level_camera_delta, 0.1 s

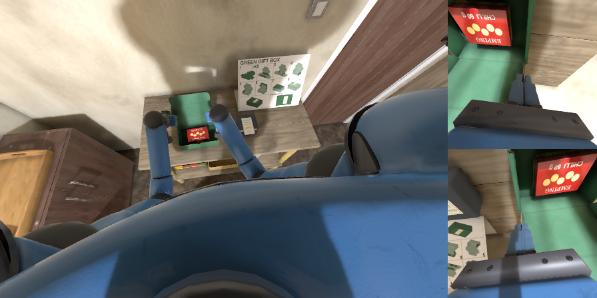R -49 667 473, -14 83 53, -97 0 -25, 2. L -268 669 443, -2 84 54, -100 0 -4, 6. Base. Head -16 67. Camera 1635, 0 92 39, 100 0 0

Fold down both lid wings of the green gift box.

R491508493508520502498 L511506496509481500494 B500500500
